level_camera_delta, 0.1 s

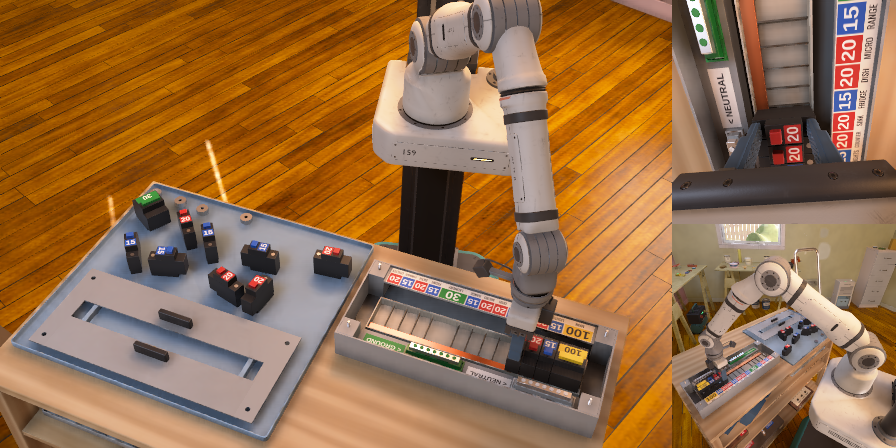R 306 1130 908, -1 100 0, 40 0 92, 52. Base. Camera 2003, -1 68 73, 100 2 0

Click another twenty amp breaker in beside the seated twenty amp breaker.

R500499500500500500500 B500500500
